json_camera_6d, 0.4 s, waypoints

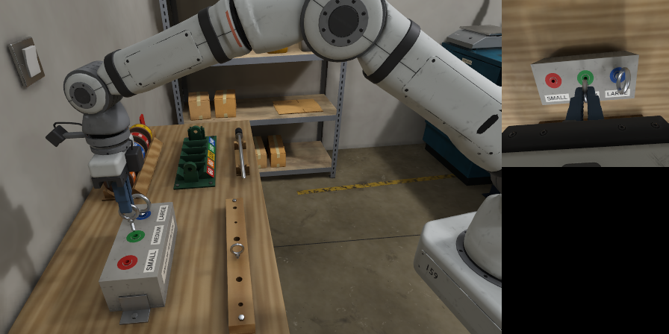R -234 70 642, 3 86 50, -8 -50 86, 6. Base. Camera 535, -4 -86 -50
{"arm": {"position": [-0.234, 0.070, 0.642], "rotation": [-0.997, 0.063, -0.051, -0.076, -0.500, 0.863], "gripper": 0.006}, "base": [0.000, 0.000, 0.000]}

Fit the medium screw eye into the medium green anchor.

{"arm": {"position": [-0.233, 0.082, 0.649], "rotation": [-0.997, 0.062, -0.042, -0.068, -0.501, 0.863], "gripper": 0.001}, "base": [0.000, 0.000, 0.000]}
